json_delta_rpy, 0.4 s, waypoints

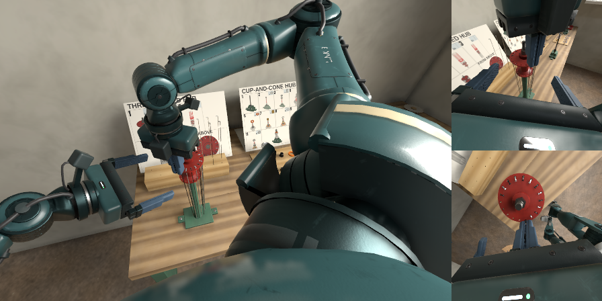R 349 -260 311, 2 -4 -100, -95 -30 -1, 1. L 373 -209 314, -17 -92 -34, -94 25 -21, 110. Base. Head -55 43. Camera 77 -68 659, 42 -60 -68, -82 -57 0

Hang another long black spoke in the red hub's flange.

{"right": {"position": {"x": -0.4, "y": 0.2, "z": 0.2}, "rotation": {"roll": 0.0, "pitch": 0.1, "yaw": 0.2}, "grip": 0.20}, "left": {"position": {"x": -0.1, "y": 0.1, "z": 0.2}}, "base": {"forward": -0.4, "left": -0.3, "turn_left": 0.0}, "head": {"pan": 0.1, "tilt": 0.0}}
